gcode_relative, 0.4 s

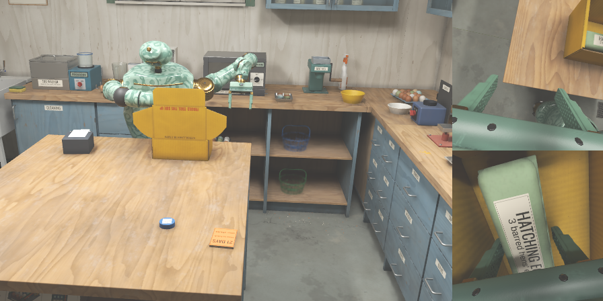R 500 124 28, -1 1 -100, 98 -17 -1, 73. L 363 406 185, 45 -9 -89, -20 -98 0, 90. Base. Camera 2524 119 764, -93 10 -35, 10 100 2

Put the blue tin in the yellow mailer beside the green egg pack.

T1 G91 G1 X0.3 Y0.5 Z8.6
